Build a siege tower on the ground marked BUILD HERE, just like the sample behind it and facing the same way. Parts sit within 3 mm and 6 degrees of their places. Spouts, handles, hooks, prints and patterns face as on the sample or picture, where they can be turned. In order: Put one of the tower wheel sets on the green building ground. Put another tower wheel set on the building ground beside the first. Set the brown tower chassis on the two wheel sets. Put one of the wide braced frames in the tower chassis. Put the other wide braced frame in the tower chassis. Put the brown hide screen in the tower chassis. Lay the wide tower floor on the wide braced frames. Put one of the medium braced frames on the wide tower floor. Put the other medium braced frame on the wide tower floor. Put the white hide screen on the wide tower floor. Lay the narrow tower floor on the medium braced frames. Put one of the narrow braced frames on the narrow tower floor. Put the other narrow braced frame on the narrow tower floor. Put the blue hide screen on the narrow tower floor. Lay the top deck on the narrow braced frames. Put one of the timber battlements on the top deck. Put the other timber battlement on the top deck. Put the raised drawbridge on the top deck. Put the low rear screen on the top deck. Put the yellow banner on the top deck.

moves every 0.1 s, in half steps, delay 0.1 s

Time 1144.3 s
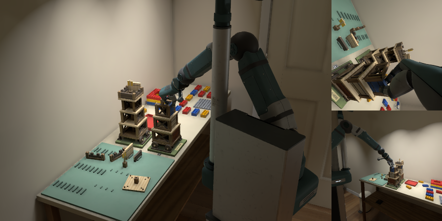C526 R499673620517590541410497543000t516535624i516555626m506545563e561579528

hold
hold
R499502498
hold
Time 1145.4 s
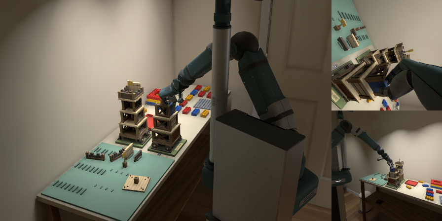C526 R498673619516589542409497542004t515532624i516558626m506545563e561579527

Rt500496500m500499508
Ri500501500
Rt500501500m500501504
Rm500500502
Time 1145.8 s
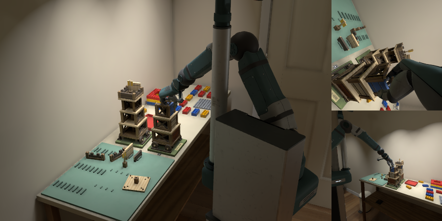C526 R498673619516589542409497542016t515525624i515569626m506543570e561579527

Rm500500502
R500496500m500500502
R500482500m500500502
R502466499
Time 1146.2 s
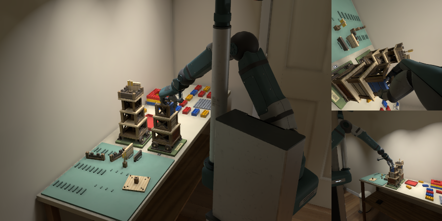C526 R498673619516589542409497542015t515526624i515568625m506544573e561579527

R503456498498504504500m500500501
R505454497495510507500
R510470497492518514500
R513484495488524519500
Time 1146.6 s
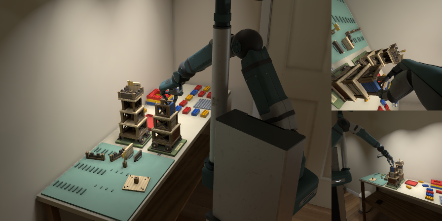C526 R499664619515591539412494546015t515526624i515568625m506544574e563576524

R515494494487526521500
R515492494487528521500
R515494494487528521500
R517494493487528521500
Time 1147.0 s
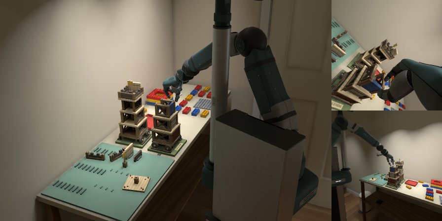C526 R502662617507596528424487563015t515526624i515568625m506544574e566574522

R517494493488528523500
R517494493488528523500
R517494493488526523500
R515496494487524521500
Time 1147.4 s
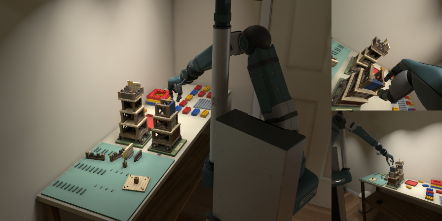C526 R505661615495598519441482579015t515526624i515568625m506544574e568572520

R512496493490520518500
R509498495493514511500
hold
R503500501499502503500
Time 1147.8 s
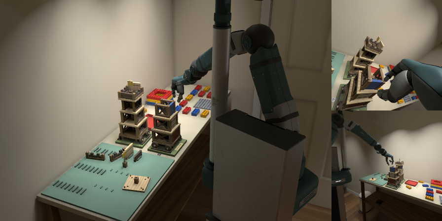C526 R506661614486598514454481587015t515526624i515568625m506544574e570571518

hold
R500498500500500500500
hold
R500500500
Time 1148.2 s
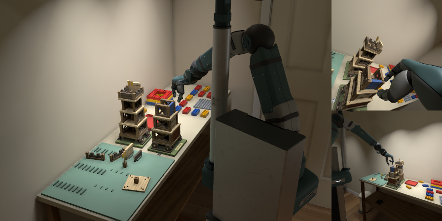C526 R506661614486598514455481587015t515526624i515568625m506544574e570571518

hold
B495500500
B485500500
B473500500
B463500500
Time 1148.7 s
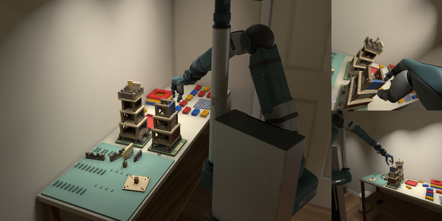C526 R505661613485598513455481587015t515526624i515568625m506544574e569571517

B455500500
B447500501
B440500501
B435500501
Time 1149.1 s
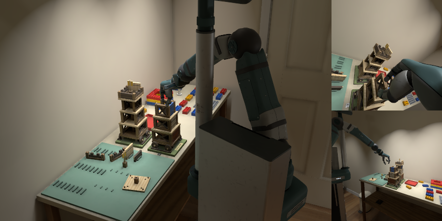C526 R491661600485598513455481587015t515526624i515568625m506544574e555571505

B433500500
B431500500
B431500500
B434500501
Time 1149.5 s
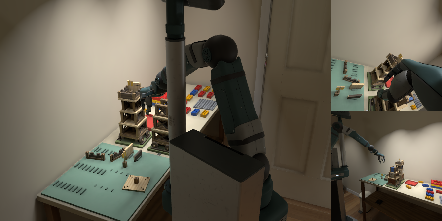C526 R469661581486598514454481587015t515526624i515568625m506544574e533571486

B438500501
B444500501
B451500500
B459500500
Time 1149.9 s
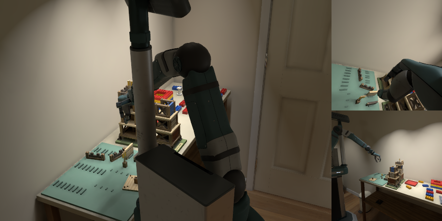C526 R449661563486598514454481587015t515526624i515568625m506544574e514571468

B469500500
B480500500
B491500500
hold
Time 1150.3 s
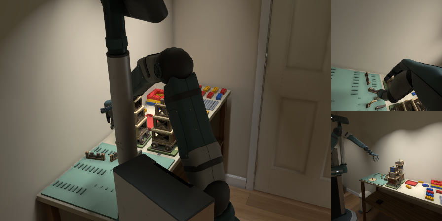C526 R438661554486598514454481587015t515526624i515568625m506544574e503571459

hold
R508514498498506504500
R517530493496512509500
R529548490493520516500
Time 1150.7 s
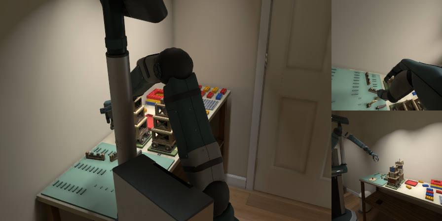C526 R439662554485598513456481588015t515526624i515568625m506544574e503571459

R537562488491526519500
R539568487489528520500
R540570486489528520500
R540570486490528522500
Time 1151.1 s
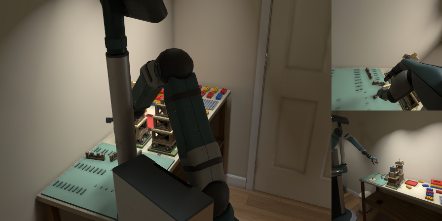C526 R445674551474596510474483595015t515526624i515568625m506544574e503572461

R540572486490528522500
R543572486490528522500
R543572486490528522500
R540570486491528524500
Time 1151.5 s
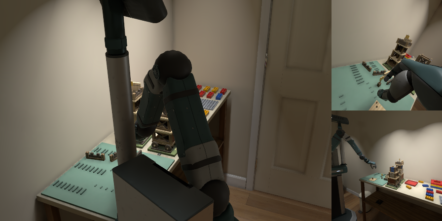C526 R453689548460591510497488599015t515526624i515568625m506544574e502575467

R540572486491528524500
R535574489493524520500
R529576490495518515500
R518566494496512509500
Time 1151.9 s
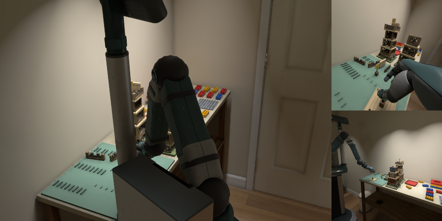C526 R460704545448584513518495598015t515526624i515568625m506544574e500582477

R508550498
R503526498
R502508499
hold
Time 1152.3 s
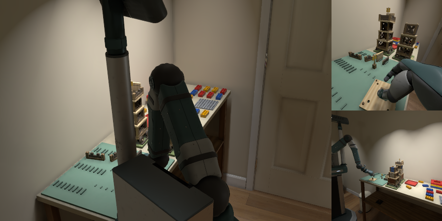C526 R462714545445582515523498597015t515526624i515568625m506544574e498590484

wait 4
R499500498
hold
hold
hold
R500510500
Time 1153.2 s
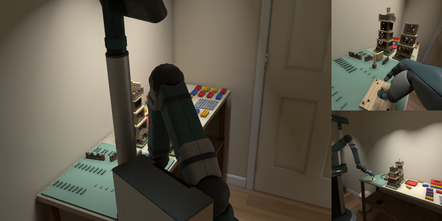C526 R462714544445582515523498597015t515526624i515568625m506544574e498590484

R497522499
R497528499
R500530500
R500528500
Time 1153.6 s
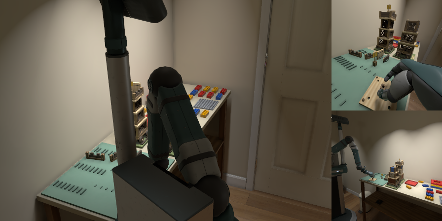C526 R462719544445582514523498597015t515526624i515568625m506544574e497593487

R502526499
R502516499500500500500
R500504500
hold
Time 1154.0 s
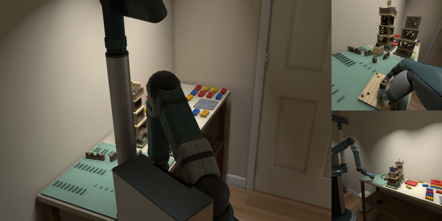C526 R462723544445582514523498597015t515526624i515568625m506544574e495597490

hold
Rt500504500i500495500
hold
Rt500504500i500495500
Rt500504500i500495500
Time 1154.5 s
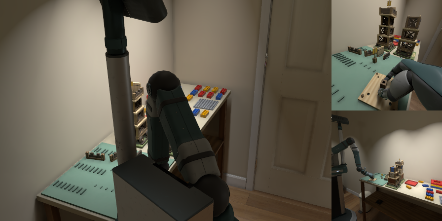C526 R462723544445582514523498597010t515529624i515564625m506544574e495597490

Ri500495500
Rt500503500i501495500
Rt500504500i500499500
Rt500503499i500496499
Rt500506498i501492497m500500498
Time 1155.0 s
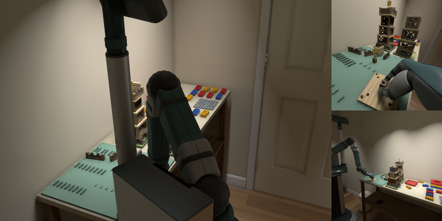C526 R462723544445582514523498597005t515532625i516560626m506544574e495597490

Rt501508497i502489496m500500497
R500498500m500500497
R500484500t501510497m500500497
R501468502m500500497
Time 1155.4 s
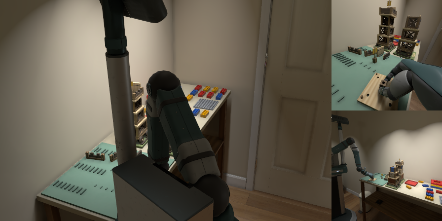C526 R462723544445582514523498597004t515532624i516558625m506544571e495597490

R504454511500502500500m500500497
R508444525500504500500
R514440552500506500500m500500497
R519440572500510500500
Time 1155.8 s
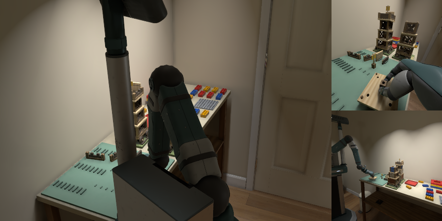C526 R463714547445582515524498597004t515532624i516558625m507544568e498590485

R521442580500510500500
R522446577500510500500m500500497
R518456562
R514470543502504499500
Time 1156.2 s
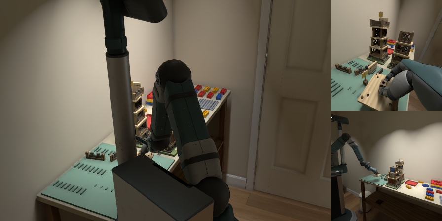C526 R466702563446582519530498595004t515532624i516558625m507544565e503586482

R509484523m500501498
R504496507500502500500
hold
hold
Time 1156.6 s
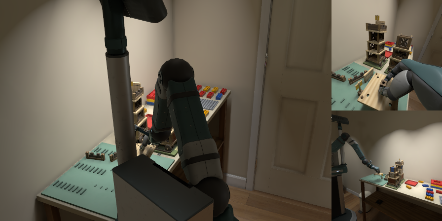C526 R468698569447582520532498595004t515532624i516558625m507545563e505585482

hold
B509500498
B524500494
B536500491
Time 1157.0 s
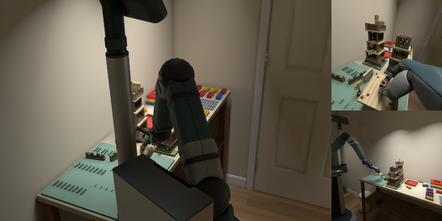C526 R470698570447582520533498594005t515532624i516558625m507545562e506585483

B538500490
B529500492
hold
hold
